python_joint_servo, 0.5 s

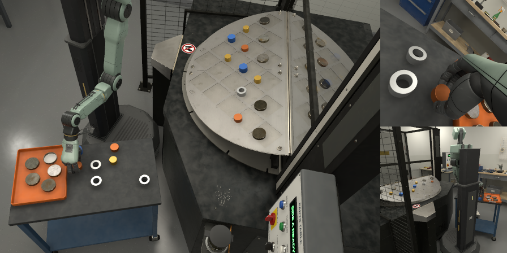R joints 92 12 92 14 -69 -22, 120 -570 760, 0 0 -100, 33 -94 0, 37, tips 19 28 149, 31 83 150, 7 84 150, -13 50 69. Torso joints 624. Base. Camera 842 -1142 2292, -15 56 -81, 92 39 9
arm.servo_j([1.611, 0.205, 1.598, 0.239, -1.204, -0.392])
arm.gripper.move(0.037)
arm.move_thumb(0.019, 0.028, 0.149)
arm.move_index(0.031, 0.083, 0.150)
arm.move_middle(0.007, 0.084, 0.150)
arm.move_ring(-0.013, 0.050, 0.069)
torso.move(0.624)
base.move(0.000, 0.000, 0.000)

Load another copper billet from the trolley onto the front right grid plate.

arm.servo_j([1.546, 0.124, 1.903, 0.286, -1.420, -0.394])
arm.gripper.move(0.022)
arm.move_thumb(0.023, 0.065, 0.136)
arm.move_index(0.029, 0.063, 0.144)
arm.move_middle(0.007, 0.065, 0.143)
arm.move_ring(-0.013, 0.052, 0.068)
